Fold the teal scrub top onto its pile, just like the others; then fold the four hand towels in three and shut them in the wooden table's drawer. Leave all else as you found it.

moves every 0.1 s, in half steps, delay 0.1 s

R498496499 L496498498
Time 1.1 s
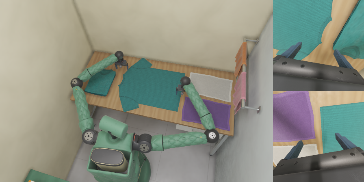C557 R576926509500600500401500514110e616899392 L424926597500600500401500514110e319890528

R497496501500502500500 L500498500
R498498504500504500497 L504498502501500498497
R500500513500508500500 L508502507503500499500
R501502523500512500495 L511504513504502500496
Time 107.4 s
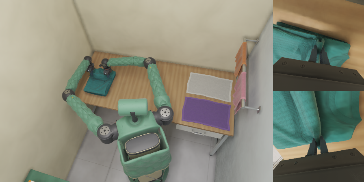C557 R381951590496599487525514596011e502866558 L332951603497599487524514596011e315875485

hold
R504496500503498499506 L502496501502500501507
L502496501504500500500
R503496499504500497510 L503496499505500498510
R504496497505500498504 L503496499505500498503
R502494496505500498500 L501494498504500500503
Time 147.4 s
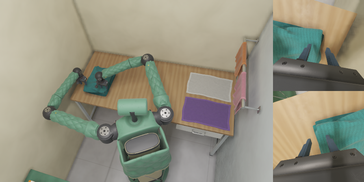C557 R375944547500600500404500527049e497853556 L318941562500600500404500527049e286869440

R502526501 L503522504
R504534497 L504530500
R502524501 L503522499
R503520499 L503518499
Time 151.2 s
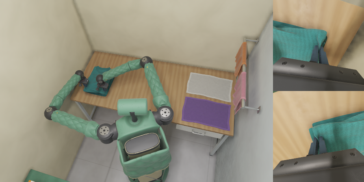C557 R374955548500600500404500527007e494859556 L320950562500600500404500527005e286873441

L503496499
R501498498
hold
hold
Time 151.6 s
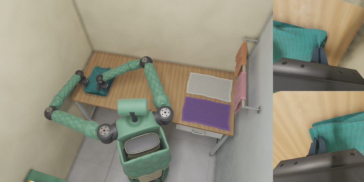C557 R373955548500600500404500527007e494859556 L320950562500600500404500527003e286873441

hold
R503496499
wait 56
R503494499 L503494499
R504490497 L503492499
R504482497 L501486498
R504476500 L501480498
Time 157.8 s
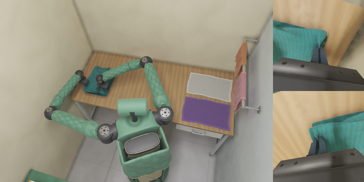C557 R374954548500600500404500527007e494858556 L320950562500600500404500527003e286872441

R506468501 L502476501
R506462501 L504472502
R507458504 L503466504
R507458504 L503464504
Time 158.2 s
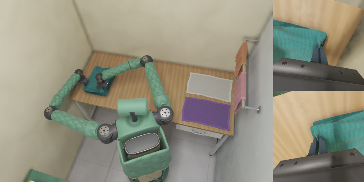C557 R374947549500600500404500527007e496854556 L320945563500600500404500527003e286871441

R507456504 L503464506
R507454504e496502500 L503462506e509488521
R506454506e495488497 L503460506
R506456506e493484496 L505460507
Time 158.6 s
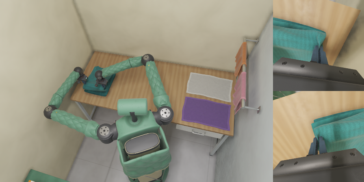C557 R375937550500600500404500527007e498850556 L320936564501600500404501527003e287867442

R507452508e493484496 L504458509502500501500
R509452509503500499500 L505456512
R509452512 L507454513503500499500
R509450516503500499500 L507452515503500499500
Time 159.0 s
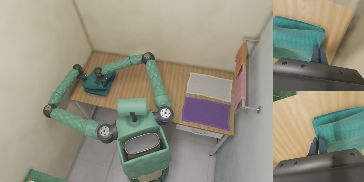C557 R376929552500600501404500527007e500843555 L321929567500600501404500527003e287865444

R510450519503500499500 L508450518504500500500
R510450519504500497500 L509448521
R509448521 L509446521503500499500
R509450521503500499500 L509448521503500499500e516484529
